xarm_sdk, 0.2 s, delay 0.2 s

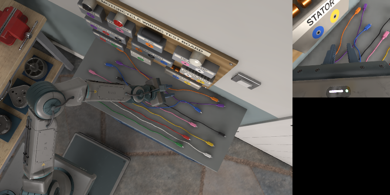R 651 -253 86, 49 -55 -68, -74 -67 0, 28. Base. Camera 398 -256 1335, 14 7 -99, 45 -89 0
arm.set_servo_cartesian([651.1, -253.0, 86.1, 179.7, -47.2, -47.9])
arm.set_gripper_position(216)
base.move(0.0, 0.0, 0.0)

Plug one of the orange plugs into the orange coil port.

arm.set_servo_cartesian([669.2, -272.3, 62.5, 179.8, -48.3, -48.5])
